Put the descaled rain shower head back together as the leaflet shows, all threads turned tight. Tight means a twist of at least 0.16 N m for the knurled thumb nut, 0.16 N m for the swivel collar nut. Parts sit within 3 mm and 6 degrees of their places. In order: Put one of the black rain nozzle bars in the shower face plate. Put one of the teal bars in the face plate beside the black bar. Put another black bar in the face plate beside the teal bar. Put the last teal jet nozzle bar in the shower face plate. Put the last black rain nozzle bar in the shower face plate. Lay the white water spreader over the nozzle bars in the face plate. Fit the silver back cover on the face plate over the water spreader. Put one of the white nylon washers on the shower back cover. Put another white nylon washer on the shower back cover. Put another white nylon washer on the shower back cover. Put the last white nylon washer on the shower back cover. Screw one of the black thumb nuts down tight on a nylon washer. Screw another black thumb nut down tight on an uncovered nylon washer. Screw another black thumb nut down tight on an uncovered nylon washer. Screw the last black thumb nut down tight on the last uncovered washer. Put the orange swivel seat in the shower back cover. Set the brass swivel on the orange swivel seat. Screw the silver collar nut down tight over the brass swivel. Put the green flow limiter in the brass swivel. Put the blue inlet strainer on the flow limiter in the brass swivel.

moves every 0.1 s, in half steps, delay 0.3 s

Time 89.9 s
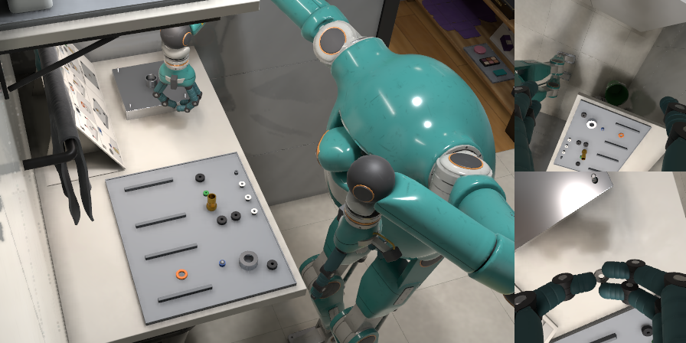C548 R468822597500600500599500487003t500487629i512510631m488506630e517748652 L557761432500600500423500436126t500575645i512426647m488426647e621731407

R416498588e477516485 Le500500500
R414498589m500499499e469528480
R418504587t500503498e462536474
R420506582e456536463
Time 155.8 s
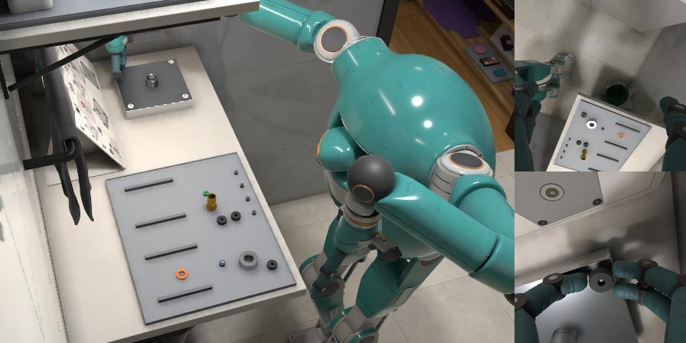C548 R426833641500600500483500599024t500479630i512520630m488520631e500766637 L557761432500600500423500436126t500575645i512426647m488426647e622731407

R500500500499390498500
R500500500500430500500
R501500502500474500500
R500500500
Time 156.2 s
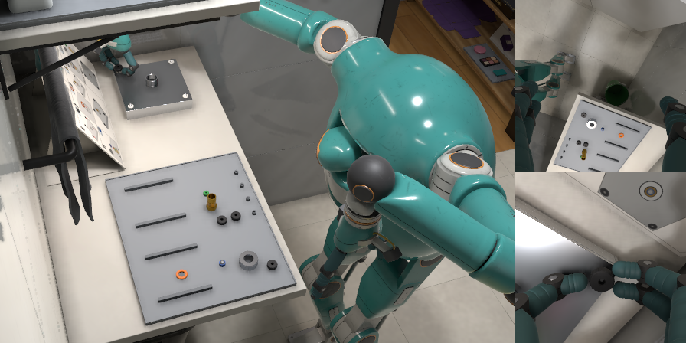C548 R427833642500600500413500550024t500479630i512520630m488520631e501766637 L557761432500600500423500436126t500575645i512426647m488426647e622731407

hold
R500500500500500500500
hold
Rt500505500i500495500m500495500
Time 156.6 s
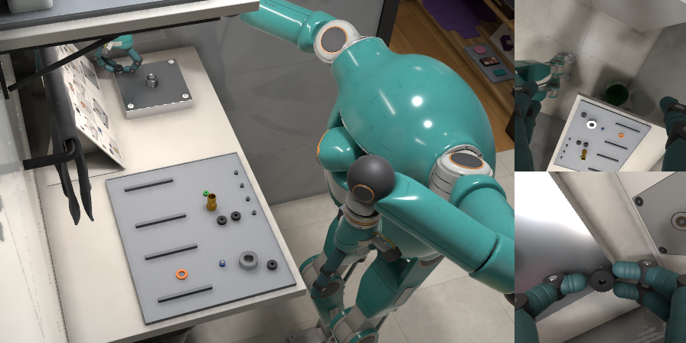C548 R427833642500600500402500520024t500479630i512520630m488520631e501766637 L557761432500600500423500436126t500575645i512426647m488426647e622731407

R500500500500504500500
Rt500505500i500495500m500495500
R500500500500504500500t500499500i500498500m500495500
R500500500500530500500t500499499m500499499
R499500498500576500500t500503497i500497498m500497498
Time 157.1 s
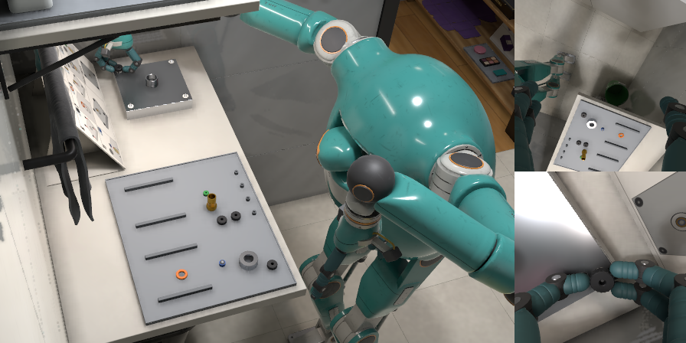C548 R427833642500600500402500522016t500483630i512516631m488516631e501766637 L557761432500600500423500436126t500575645i512426647m488426647e622731407

R499500498501608502500t500505497i500495498m500496498
R498500501501620502500t500504498i500497498m500497498e500492500
R498500501501620502500i500497498m500496498
R498498501500622500500t500504498i500497498
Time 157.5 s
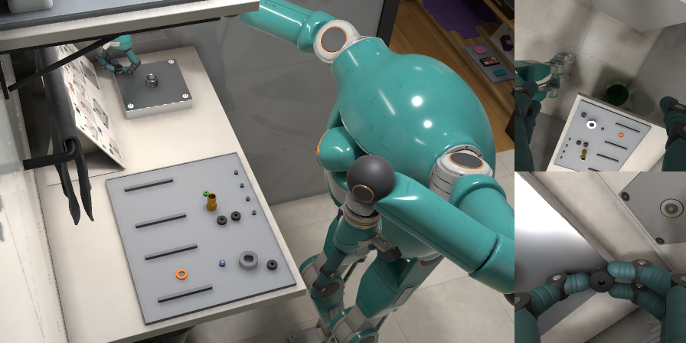C548 R426833641500600500411500546015t500483629i512515630m488515630e501766637 L557761432500600500423500436126t500575645i512426647m488426647e622731407

R498498501500620500500t500505497i500496498m500496498
R498500501501620502500t500506497m500495498
R498500501501620502500
R498498501501620502500t500507497i500494498m500493497
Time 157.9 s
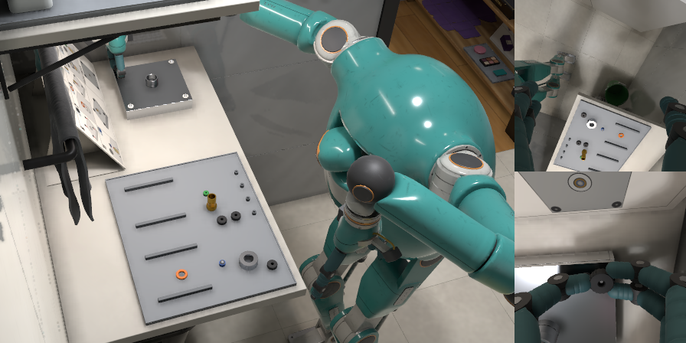C548 R426833641500600500490500600013t500484628i512513630m488514630e500766636 L557761432500600500423500436126t500575645i512426647m488426647e622731407

R498500501500620500500
R499500503500622500500t500507497
R499500503501622502500
R499500503501620502500
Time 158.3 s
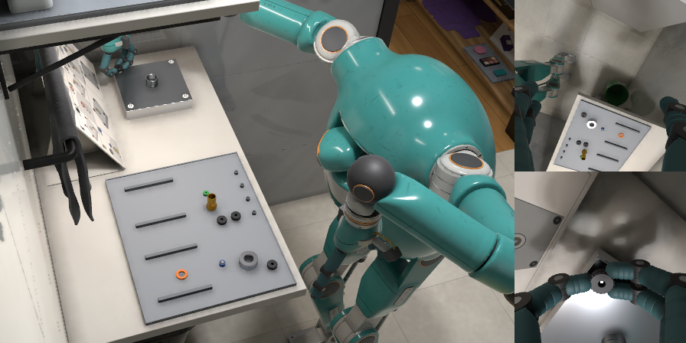C548 R426833641500600500562500578012t500484628i512513630m488514630e500765636 L557761432500600500423500436126t500575645i512426647m488426647e622731407

R501500502500620500500
R501500502500620500500
R501500502500622500500
R501500502501620502500
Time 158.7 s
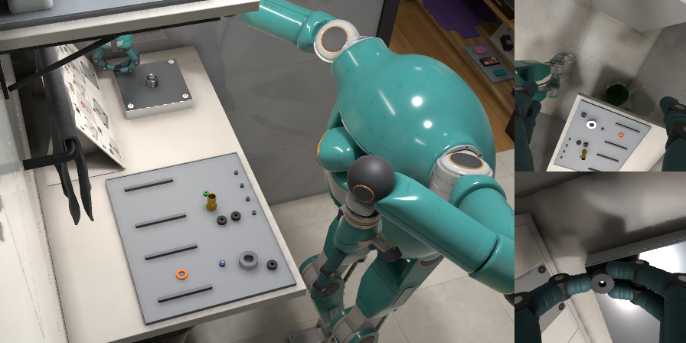C548 R426833642500600500599500490012t500485629i512513630m488514630e500765636 L557761432500600500423500436126t500575645i512426647m488426647e622731407

R501500502501620502500
R501500502500620500500
R501500502500620500500
R501500502500620500500
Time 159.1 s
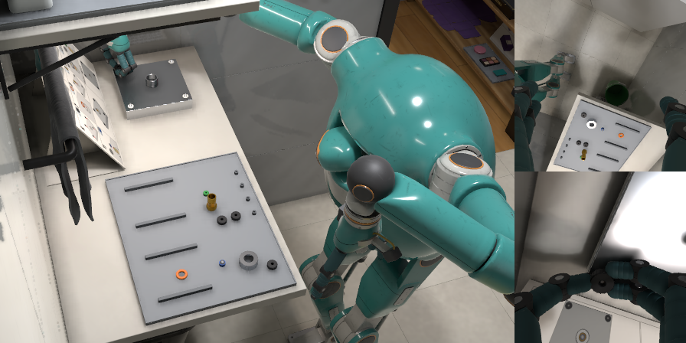C548 R426833642500600500563500423012t500485629i512513630m488514630e500765636 L557761432500600500423500436126t500575645i512426647m488426647e622731407

R503500501501620502500
R502500499501622502500
R502500499500622500500
R502500499500622500500
